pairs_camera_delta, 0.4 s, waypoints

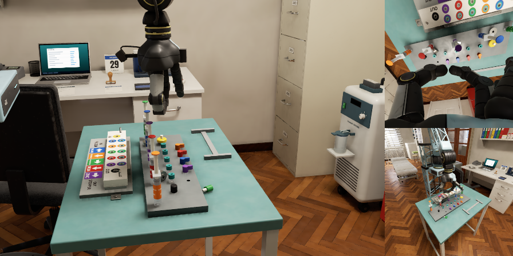R -75 -43 966, 2 94 34, 10 -34 93, 2, tips 0 -15 161, 30 124 157, 0 10 163, -30 124 157. Camera 466, -1 -94 -34

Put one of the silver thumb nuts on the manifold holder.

position x=+0 y=+0 z=+0 rotation rx=+0.1 ry=+0.1 rz=+0.1 grip=+150 thumb thumb_x=+0 thumb_y=-72 thumb_z=+17 index index_x=+0 index_y=+0 index_z=+0 middle middle_x=+0 middle_y=+80 middle_z=+15 ring ring_x=+0 ring_y=+0 ring_z=+0
